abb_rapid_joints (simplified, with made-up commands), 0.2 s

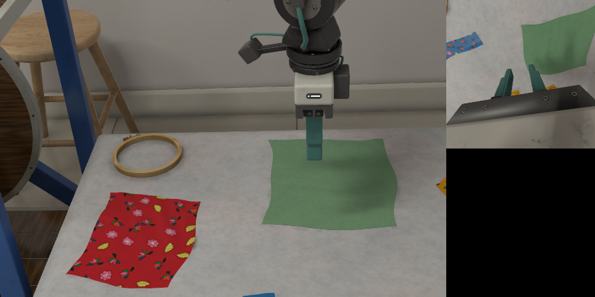R joints 22 51 97 0 32 -21, 811 -267 694, 0 0 -100, 2 100 0, 33. Camera 797 -1095 1251, -11 82 -56, 99 8 -8
MoveAbsJ [22.4,50.9,97.0,-0.3,32.3,-20.8], v10, fine, tool0;
g_MoveTo 33.3;

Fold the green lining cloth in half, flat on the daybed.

MoveAbsJ [20.9,55.8,93.5,0.2,30.6,-19.6], v300, fine, tool0;
